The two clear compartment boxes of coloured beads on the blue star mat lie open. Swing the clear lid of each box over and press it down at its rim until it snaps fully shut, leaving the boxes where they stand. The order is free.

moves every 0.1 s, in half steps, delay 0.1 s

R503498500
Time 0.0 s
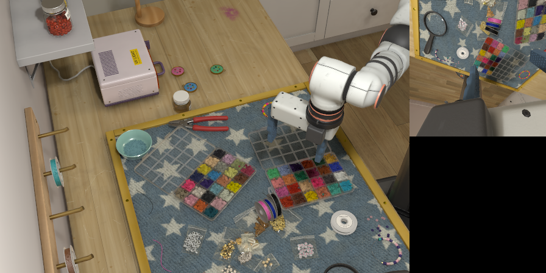C549 R545719421500600500415500553096e592684466

R496512517494508502500
R487530543484520503500
R483540560480528504500
R483540565477530504500
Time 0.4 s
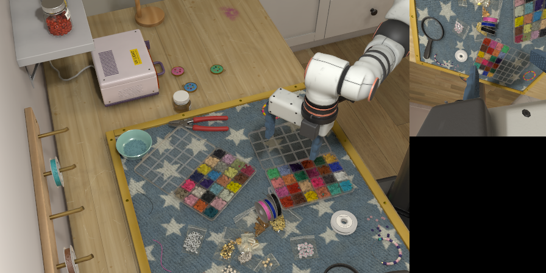C549 R543723427498600493421503562096e590687475

R483540563476528505500
R485542559478528506500
R485542559478530506500
R483540560478530506500
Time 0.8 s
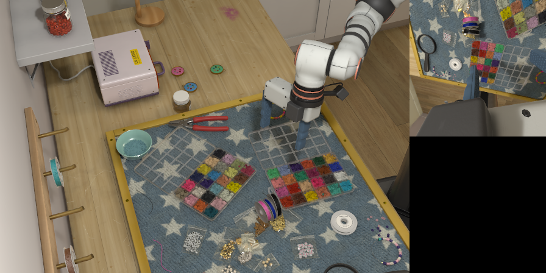C549 R539733441491597476437513577096e587686504

R483542560477528504500
R482542558477528504500
R481542560478530506500
R482542558478530506500
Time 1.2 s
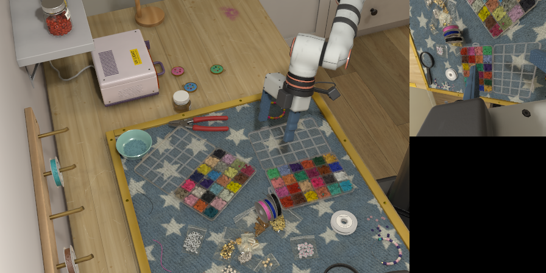C549 R534744457480590462458527586096e584672529

R482540558478528506500
R481540560480528507500
R487530543484522506500
R496514517
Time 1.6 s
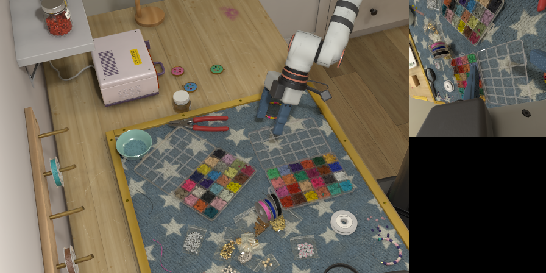C549 R530752468470583454473539588096e588670533

hold
hold
R500498497
hold
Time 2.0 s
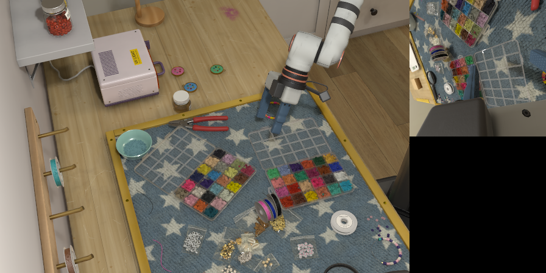C549 R530753469468582453474540588096e589670534

R500504497
R500528494
R502548490500502500500
R502540490
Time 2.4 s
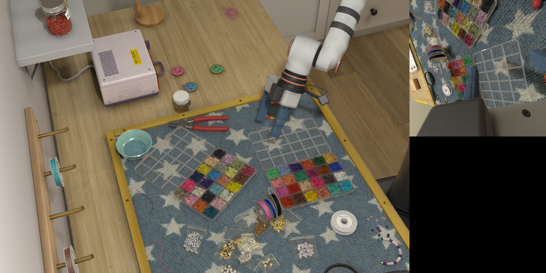C549 R530759468468582453475540588096e592676529

R503522492
R503510492
R505504490
R503500492
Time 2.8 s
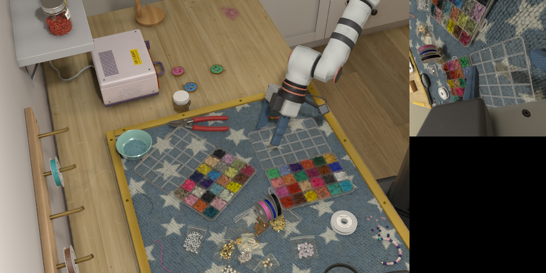C549 R530762467467582454475540588096e593679526

hold
hold
R502496496
R503488497497498500500
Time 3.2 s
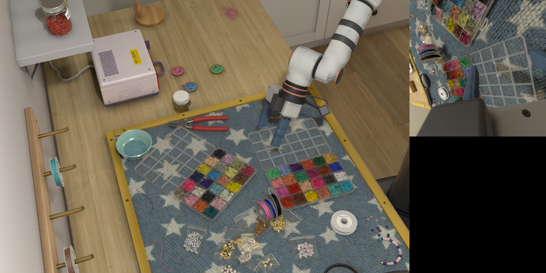C549 R530762466467583454475540588096e594679526

R503478497494498500500
R503470497494500500500
R503462495496500498500
R503456492493500498500
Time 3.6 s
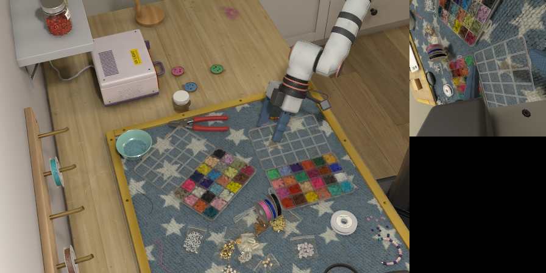C549 R530755466468581451475543587096e591674531

R504452489493500498500
R504450483495498497500
R507450478
R510452470502498499500
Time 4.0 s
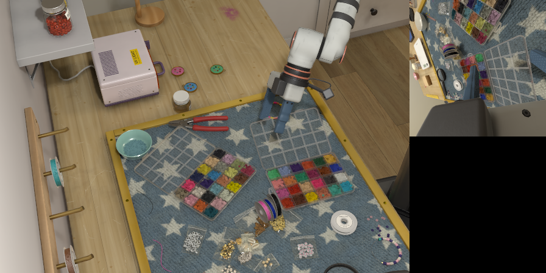C549 R531744463470580448475546585096e585665536

R512456463506498498460
R513466460507496496500
R511478461507496496500
R508494461509496498500
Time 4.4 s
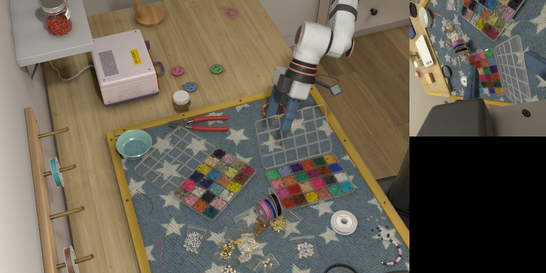C549 R534737455473583452475542587060e582664535

R510510460510498496500
R516522446514498498500
R519532433518498500500
R520536438521498500500
